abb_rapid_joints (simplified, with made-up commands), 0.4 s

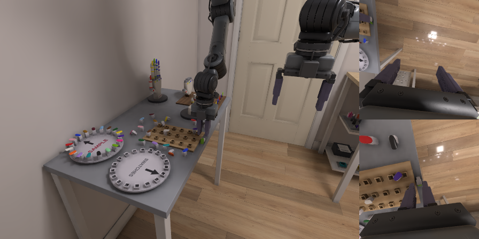R joints -45 -7 -8 101 19 -55 -14, 105 -181 51, 0 0 -100, 2 100 0, 20. L joints -3 32 -66 130 45 -103 25, 202 100 264, 0 0 -100, 0 100 0, 94. Torso joints 742. Base. Camera 772 13 477, -81 -36 -47, -40 92 -2
T_ROB_R: MoveAbsJ [-44.8,-7.0,-7.9,100.6,18.8,-55.0,-13.9], v10, fine, tool0;
T_ROB_R: g_MoveTo 20.1;
T_ROB_L: MoveAbsJ [-3.3,31.6,-66.0,129.8,45.2,-103.0,25.0], v10, fine, tool0;
T_ROB_L: g_MoveTo 94.0;
Set_torso [741.8];
Set_base [0.0,0.0,0.0];

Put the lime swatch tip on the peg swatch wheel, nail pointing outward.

T_ROB_R: MoveAbsJ [-42.0,-6.5,-7.1,94.7,15.9,-52.2,-13.9], v80, fine, tool0;
Set_base [-0.1,-0.2,0.0];
